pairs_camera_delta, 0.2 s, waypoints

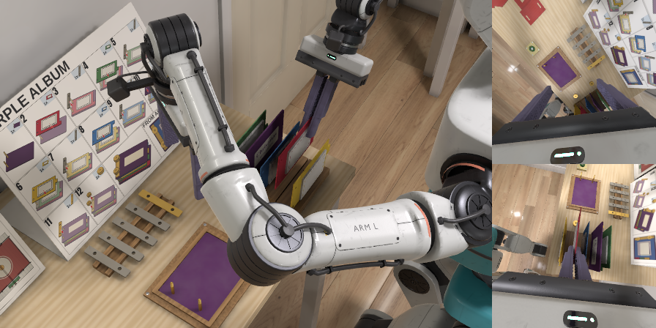R 118 -67 1290, -30 86 42, -84 -44 31, 5. L -97 0 1100, 0 63 77, -45 -69 57, 114. Base. Camera 1915, 0 -63 -77

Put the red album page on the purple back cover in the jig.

R: position x=+2 y=-26 z=-35 rotation rx=-0.5 ry=+0.7 rz=+0.1 grip=-5 | L: position x=+0 y=+0 z=+0 rotation rx=+0.0 ry=+0.0 rz=+0.1 | base forward=+0 left=+0 turn_left=+0.0
